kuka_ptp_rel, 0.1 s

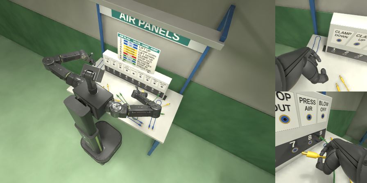R joints 87 55 -115 127 23 -81 157, 506 -213 929, 46 30 -83, 55 -84 0, 0, tips 14 30 90, 16 44 91, 5 38 52, -8 36 47, -18 35 43. L joints 56 104 -57 126 90 -58 87, 405 372 1052, 10 -61 -78, -64 -64 42, 14, tips 14 -21 90, 14 -58 92, 5 -37 62, -8 -34 55, -18 -33 50. Torso joints 743. Base. Camera -328 -570 2212, 52 27 -81, 58 -81 10

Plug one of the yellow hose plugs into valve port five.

R: PTP_REL {A1 -0.42, A2 -2.41, A3 -1.02, A4 0.06, A5 -1.00, A6 0.10, A7 0.78}
R: SET_thumb({thumb_x -0.5, thumb_y -3.6, thumb_z 2.5})
R: SET_index({index_x -0.6, index_y 3.0, index_z 2.5})
R: SET_little({little_x -0.5, little_y 0.7, little_z -1.1})
L: PTP_REL {A1 -0.03, A2 0.01, A3 -0.05, A4 0.04, A5 -0.06, A6 0.07, A7 0.04}
L: GRIP(13.9)
